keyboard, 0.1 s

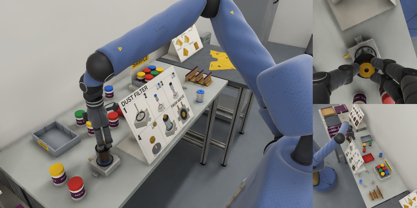R -208 638 667, 1 100 -1, 48 -1 -88, 18, tips 0 -20 176, 15 20 177, -15 20 178. Base. Camera 774, 1 56 83, 100 -1 0

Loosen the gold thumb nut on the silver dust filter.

> s1 q11 x15
